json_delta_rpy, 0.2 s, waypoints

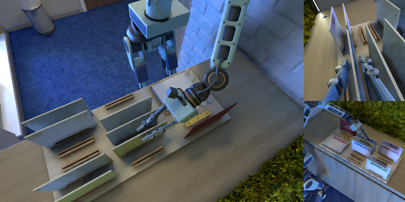R 568 -364 156, -1 -84 -55, -100 1 0, 26. Base. Camera 723 -443 687, -41 26 -87, 49 87 3

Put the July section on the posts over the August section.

{"arm": {"position": {"x": 0.6, "y": 0.5, "z": 0.1}, "rotation": {"roll": -0.3, "pitch": 0.4, "yaw": 0.4}}, "base": {"forward": -0.2, "left": -0.6, "turn_left": 0.0}}
